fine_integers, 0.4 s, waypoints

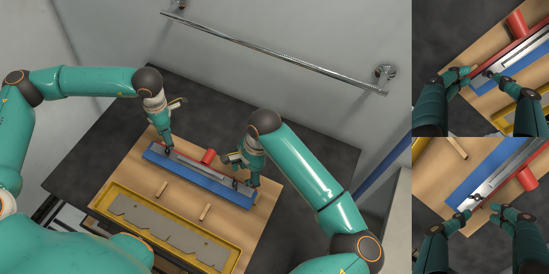R 491 -112 87, -5 9 -99, 64 77 4, 31, tips 0 -24 145, 12 25 146, -12 24 146. L 491 133 88, 4 -8 -100, -64 -77 4, 40, tips 0 32 145, 12 -25 146, -12 -25 146. Base. Camera 81 -226 916, 47 26 -84, 48 -87 0
49122,-11189,8666,-10316,-28846,-1046,3136,0,-2400,14514,1151,2464,14644,-1152,2429,14637,49091,13342,8751,28969,-10415,1021,3962,0,3170,14518,1152,-2510,14646,-1151,-2494,14649,0,0,0

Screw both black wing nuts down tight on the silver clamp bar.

48002,-10611,8885,514,-31005,-508,3324,0,-2519,14560,1151,2486,14687,-1151,2409,14679,47991,12673,8941,31131,491,521,3429,0,2706,14511,1151,-2410,14646,-1151,-2394,14649,1,0,0
